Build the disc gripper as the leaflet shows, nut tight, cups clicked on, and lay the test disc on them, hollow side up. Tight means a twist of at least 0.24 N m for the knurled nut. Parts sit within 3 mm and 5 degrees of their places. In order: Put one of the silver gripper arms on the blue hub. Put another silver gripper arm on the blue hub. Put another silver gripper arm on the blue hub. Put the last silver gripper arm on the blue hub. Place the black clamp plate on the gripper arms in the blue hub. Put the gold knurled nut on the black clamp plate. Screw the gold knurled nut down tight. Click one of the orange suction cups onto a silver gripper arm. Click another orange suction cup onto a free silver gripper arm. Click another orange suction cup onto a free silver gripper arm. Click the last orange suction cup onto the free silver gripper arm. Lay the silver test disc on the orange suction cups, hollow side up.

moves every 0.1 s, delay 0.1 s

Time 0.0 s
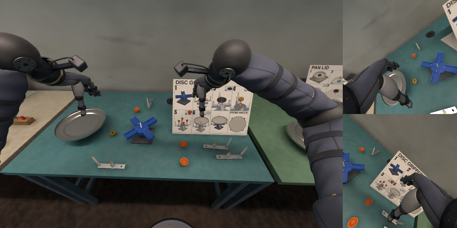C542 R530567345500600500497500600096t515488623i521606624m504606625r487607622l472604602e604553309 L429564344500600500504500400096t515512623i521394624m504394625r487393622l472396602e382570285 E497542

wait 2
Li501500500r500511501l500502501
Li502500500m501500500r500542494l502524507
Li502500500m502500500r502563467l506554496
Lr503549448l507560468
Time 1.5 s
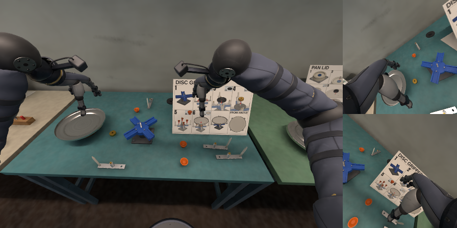C542 R530567345500600500497500600096t515488623i522605624m504606625r487588622l472597606e604553309 L429564344500600500504500400096t515512623i523394624m506394625r490461568l479461560e382570285 E497542

Ri501500500r502479458l505464455 Lr500499499
Rl501490466
Rl500501485
Rr500500498
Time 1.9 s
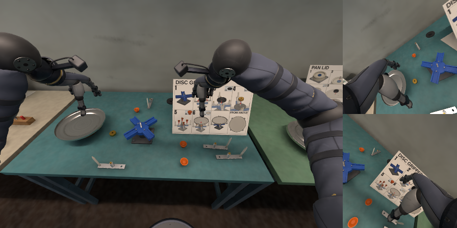C542 R530567345500600500497500600096t515488623i524605624m506606625r490539571l479538566e604553309 L429564344500600500504500400096t515512623i523394624m506394625r490460567l479461560e382570285 E497542

Rr500500498l500501497
R498501499499500502500r500500498
R495503498497499504500r500500498
R493505496495499506500l501500500e504502498
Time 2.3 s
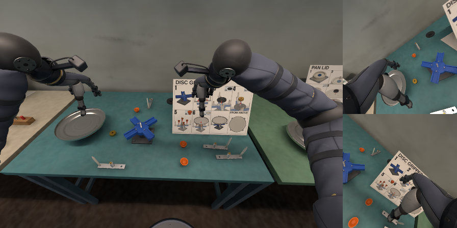C542 R529567344498600499496501600096t515488623i524605624m506606625r490539568l478539560e604553309 L429564344500600500504500400096t515512623i523394624m506394625r490460566l479461560e382570285 E497542

R490506494494499509500r500501499e504501497
R486506492492499512500r500501499e504502497
R483507490490499514500e504505497
R481506488487500517500e505505496
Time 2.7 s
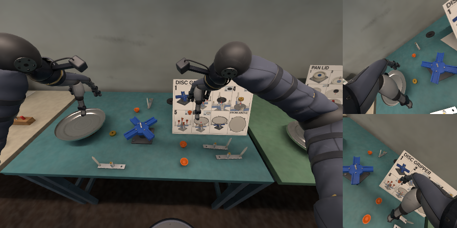C542 R523570341483598488494511599096t515488623i524605624m506606625r490540567l479539560e605554308 L429564344500600500504500400096t515512623i523394624m506394625r490460566l479461560e382570285 E497542

R479503486485501520500e509507494
R478499484483502523500e509508493
R476494483480503525500e509508493
R476488483476505527500e508507493
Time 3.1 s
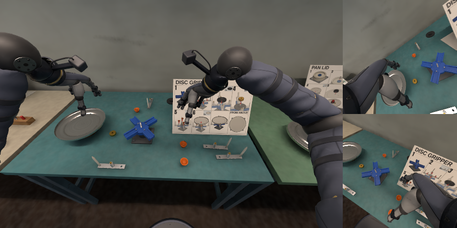C542 R512570334453582467489531594096t515488623i524605624m506606625r490540567l479539560e609558305 L429564344500600500504500400096t515512623i523394624m506394625r490460566l479461560e382570285 E497542

R477482485473507529500e509509492
R480474489471509531500e511510490
R484466496468512533500e512509489
R490459504465514534500e511509489
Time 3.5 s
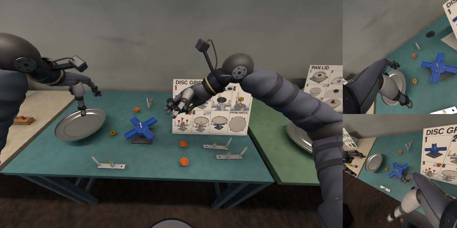C542 R501559328421535450478560577096t515488623i524605624m506606625r490540567l479539560e613561301 L429564344500600500504500400096t515512623i523394624m506394625r490460566l479461560e382570285 E497542

R498456513461515535500e511509488
R505454522458516535500e512510487
R513455530456517535500e511511487
R521459536454516536500e509510488
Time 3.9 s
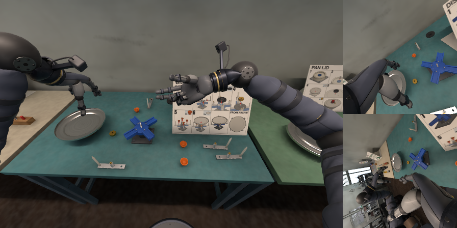C542 R500537336411464472455579542096t515488623i524605624m506606625r490540567l479539560e618565296 L429564344500600500504500400096t515512623i523394624m506394625r490460566l479461560e382570285 E497542

R526467538452514536500e507512489
R530477538449512535500e506514489
R531489537448510535500e506515489
R532503536447508535500e504514490
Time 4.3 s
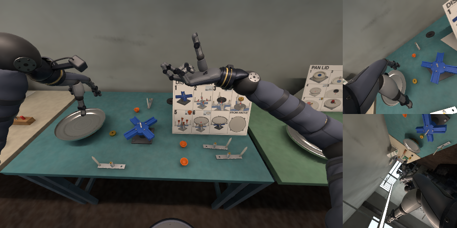C542 R512523352438425525424565506096t515488623i524605624m506606625r490540567l479539560e620569292 L429564344500600500504500400096t515512623i523394624m506394625r490460566l479461560e382570285 E497542

R531516534446507534500
R529529529446507531500
R525538522448506529500
R521544513449506528500
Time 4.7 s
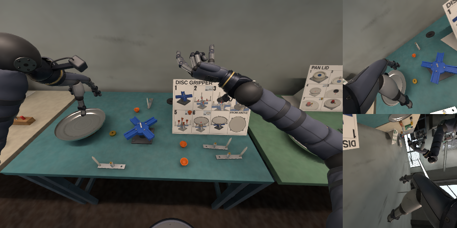C542 R527530369480451585402511484096t515488623i524605624m506606625r490540567l479539560e622574288 L429564344500600500504500400096t515512623i523394624m506394625r490460566l479461560e382570285 E497542

R516548504451506525500
R513548496453506522500e503506492
R512547490455507518500e503505493
R514544486458508514500e505501493
